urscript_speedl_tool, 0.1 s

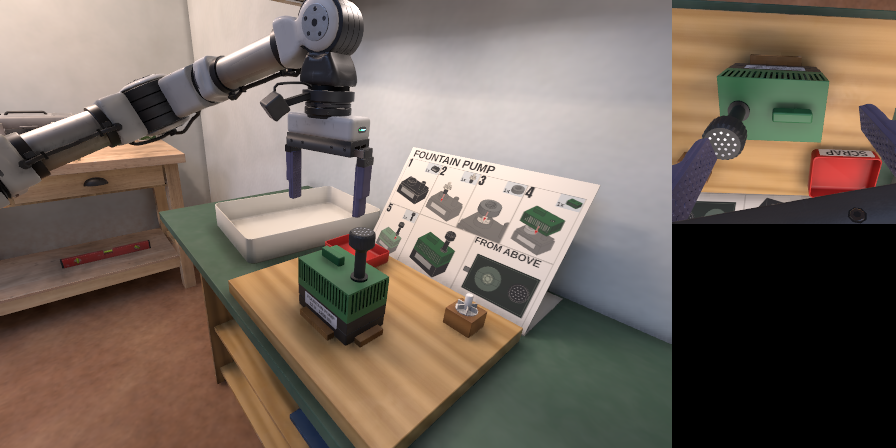R -10 157 464, -1 100 0, -81 -1 58, 110. Base. Camera 1259, 2 39 92, 100 -4 0

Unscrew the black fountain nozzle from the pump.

speedl(in_tool([-0.081, -0.153, 0.035, -0.01, 0.08, 1.27]), a=5)
rq_move(0)
set_base([0.000, 0.000, 0.00])
